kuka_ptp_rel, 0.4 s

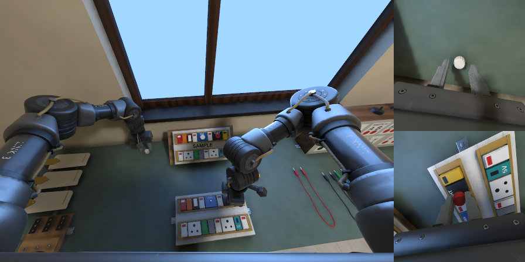R joints 85 14 -118 131 -70 -22 118, 323 -136 85, 0 0 -100, -100 7 0, 23. L joints 82 25 -116 66 -60 5 140, 598 289 39, 0 0 -100, -11 99 0, 40. Torso joints 792. Base. Head 0 48. Camera 129 1 706, 67 0 -74, 0 -100 0

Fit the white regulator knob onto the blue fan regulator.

R: PTP_REL {A1 -2.03, A2 0.16, A3 -0.68, A4 -2.03, A5 0.55, A6 -1.61, A7 -2.05}
R: GRIP(13.0)
L: PTP_REL {A1 -2.02, A2 -1.11, A3 -0.19, A4 -2.88, A5 1.24, A6 0.13, A7 -1.26}
L: GRIP(18.8)
